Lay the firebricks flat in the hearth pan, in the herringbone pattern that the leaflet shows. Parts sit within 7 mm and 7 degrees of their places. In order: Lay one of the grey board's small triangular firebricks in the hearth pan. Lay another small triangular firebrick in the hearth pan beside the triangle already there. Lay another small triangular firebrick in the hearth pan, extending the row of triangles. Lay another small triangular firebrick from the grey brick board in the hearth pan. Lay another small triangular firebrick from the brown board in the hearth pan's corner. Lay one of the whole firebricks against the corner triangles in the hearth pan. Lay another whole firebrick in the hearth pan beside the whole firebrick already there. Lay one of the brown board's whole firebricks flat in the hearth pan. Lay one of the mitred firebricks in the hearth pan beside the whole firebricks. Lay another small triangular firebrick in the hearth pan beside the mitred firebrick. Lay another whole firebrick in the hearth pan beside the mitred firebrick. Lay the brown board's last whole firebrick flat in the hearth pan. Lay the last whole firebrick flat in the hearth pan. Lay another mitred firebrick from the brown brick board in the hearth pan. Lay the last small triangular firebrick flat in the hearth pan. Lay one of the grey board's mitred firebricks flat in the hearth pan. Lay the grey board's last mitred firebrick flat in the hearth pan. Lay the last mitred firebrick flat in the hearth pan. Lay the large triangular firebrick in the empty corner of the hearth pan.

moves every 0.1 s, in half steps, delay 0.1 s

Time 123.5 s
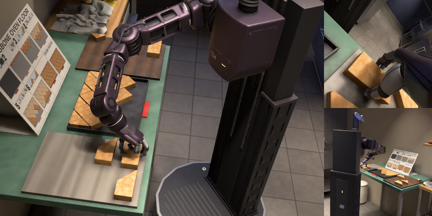C541 R499761492498599490600501490052t512506605i520571606m505571605r492533555l482532550e489696556

Rt501518498i499494499m500491498r500500497l501500498
Rt502521498i499491500m500490498l501500498
R502496500t502522497i499489499m500487497r500500498l501500498
R504484499502500500500r500500498l501500498e498486498
R504468499r500500498l500500498e494476499
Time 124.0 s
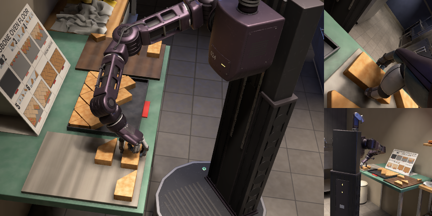C541 R499761492498599490600501490049t513508605i520570606m506570605r492534552l483533547e489696556

R502446502506502499500t501522497r500500498l500500498e490462499
R499438508510506499500e486450504
R492450527512518498500r500500498l500500498e480452527
R483472551510532499500e473462561
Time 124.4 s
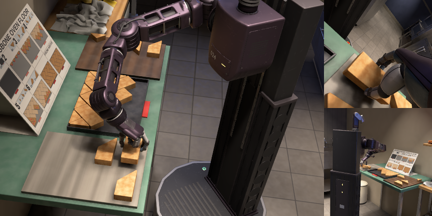C541 R498752493499600494599501488049t513508605i520570605m506570605r492533550l482533545e486688558

R471490579506548499500e469484606
R464496600500560500500t500522497i500490499r500501499l500501499e471486644
R462498613496568503500e482486664
R463498617494568503500e496478664
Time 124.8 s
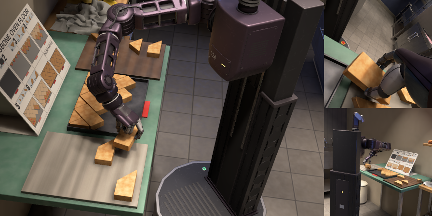C541 R492750508497600497591501458049t513508605i520570605m506570605r492534548l482533544e481684582

R463496617494562503500
R464496612494552503500r500501499l500501499
R465502606495536505500
R468508596497520505500
